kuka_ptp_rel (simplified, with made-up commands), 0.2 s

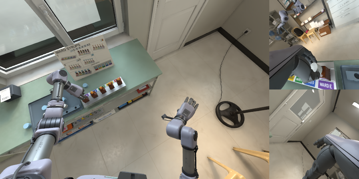R joints -26 7 135 139 58 -140, 390 -304 244, 37 -38 -85, 75 -42 52, 96, tips 15 -12 123, 26 105 124, 5 106 125, -16 106 122, -40 102 103. L joints 23 31 62 60 -110 -121, 412 452 134, 0 0 -100, 38 93 0, 27, tips 15 -26 124, 22 -68 125, 5 -69 125, -12 -43 56, -28 -40 51. Torso joints 609. Base. Camera 216 6 916, 36 4 -93, 10 -99 0

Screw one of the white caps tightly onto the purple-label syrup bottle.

L: PTP_REL {A1 -0.49, A2 0.41, A3 0.43, A4 0.96, A5 0.88, A6 1.45}
L: GRIP(26.9)
L: SET_thumb({thumb_x 0.9, thumb_y 6.6, thumb_z 1.6})
L: SET_index({index_x 0.0, index_y -3.5, index_z 1.0})
L: SET_middle({middle_x 0.0, middle_y -4.7, middle_z 1.1})
